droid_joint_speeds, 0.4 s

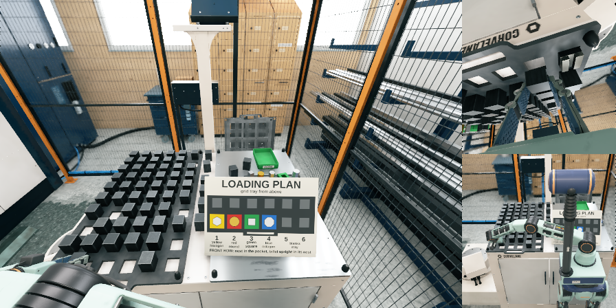R joints -78 70 -2 49 -46 61 103, 366 647 64, 66 -3 -75, 4 100 0, 44. Torso joints 450. Base. Camera 9 132 708, 84 -4 -54, -5 -100 0

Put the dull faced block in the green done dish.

[0.15, -0.55, -0.06, 0.64, -0.03, -0.22, -0.08, 0.75, 0.000, 0.000, 0.000, 0.000]
